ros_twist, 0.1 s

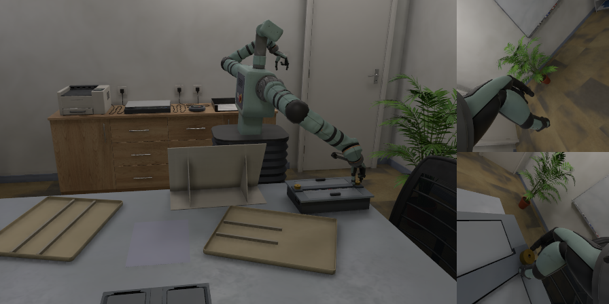R 377 -469 91, 0 -1 -100, 86 52 -1, 23, tips 12 15 104, 13 64 105, 5 37 62. L 262 462 489, 0 0 -100, -100 1 0, 34, tips 12 -7 105, 12 -72 105, 5 -37 62. Base. Camera -380 -1950 742, 12 94 -31, 99 -12 0

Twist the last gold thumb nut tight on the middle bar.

right_twist: {linear: {x: -0.004, y: 0.003, z: 0.005}, angular: {x: 0.00, y: 0.00, z: 1.64}}
right_gripper: {position: 0.023}
right_thumb: {thumb_x: 0.000, thumb_y: 0.000, thumb_z: 0.000}
right_index: {index_x: 0.000, index_y: 0.000, index_z: 0.000}
right_middle: {middle_x: 0.000, middle_y: 0.000, middle_z: 0.000}
left_twist: {linear: {x: -0.004, y: 0.000, z: 0.001}, angular: {x: 0.00, y: 0.00, z: 0.00}}
left_gripper: {position: 0.034}
left_thumb: {thumb_x: 0.000, thumb_y: 0.000, thumb_z: 0.000}
left_index: {index_x: 0.000, index_y: 0.000, index_z: 0.000}
left_middle: {middle_x: 0.000, middle_y: 0.000, middle_z: 0.000}
cmd_vel: {linear: {x: 0.000, y: 0.000}, angular: {z: 0.00}}
